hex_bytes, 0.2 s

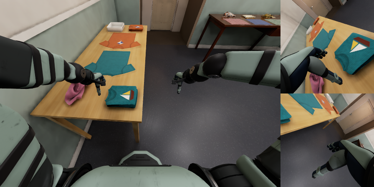R 210 403 371, 0 100 0, 0 0 100, 81, tips 13 -10 103, 18 89 104, 3 90 105, -11 90 102. L -214 384 347, 0 100 0, 0 0 -100, 81, tips 13 10 103, 18 -89 104, 3 -89 105, -11 -90 102. Base. Head 0 52. Camera 584, 0 79 61, 100 0 0

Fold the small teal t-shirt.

8188007FB8008008000008008008008008008008008008008008008007E87FF80680080A80000080080080080080080080080080080080080080379D84A800800
